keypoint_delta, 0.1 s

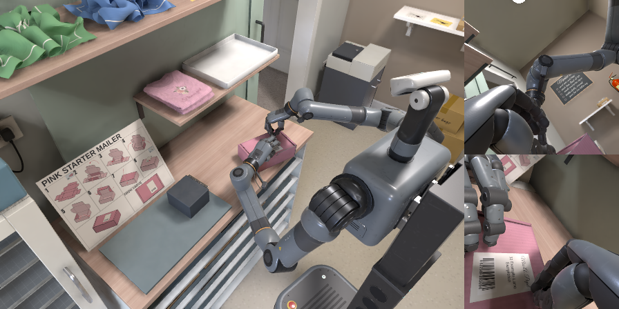R 187 987 1121, -1 100 0, -99 -1 17, 0, tips 15 40 122, 24 50 125, 6 51 124, -13 51 121. L 181 964 1006, 53 46 71, -29 89 -37, 24, tips 16 -26 124, 25 -67 124, 6 -67 124, -13 -40 67. Base. Camera 1933, 0 71 71, 100 0 0

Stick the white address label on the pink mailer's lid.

R500500502502500498502501498t501501500i500501500m500501501r500499500 L499488493497511496503490505t500508500i501492500m500492500r500500500 B500500500
